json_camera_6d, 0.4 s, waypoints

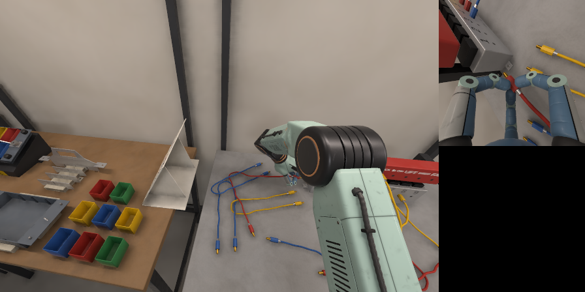R 335 134 777, 63 59 50, -77 48 42, 12, tips 0 -11 129, 14 6 131, -14 6 131. Base. Camera 1565, 0 -75 -66
{"arm": {"position": [0.335, 0.134, 0.777], "rotation": [-0.005, 0.654, -0.757, -0.774, 0.476, 0.417], "gripper": 0.012, "thumb": [0.000, -0.011, 0.129], "index": [0.014, 0.006, 0.131], "middle": [-0.014, 0.006, 0.131]}, "base": [0.000, 0.000, 0.000]}

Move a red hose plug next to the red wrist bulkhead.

{"arm": {"position": [0.376, 0.086, 0.894], "rotation": [0.308, 0.624, -0.718, -0.730, 0.640, 0.242], "gripper": 0.000, "thumb": [0.000, -0.011, 0.130], "index": [0.001, 0.004, 0.122], "middle": [0.000, 0.004, 0.122]}, "base": [0.000, 0.000, 0.000]}
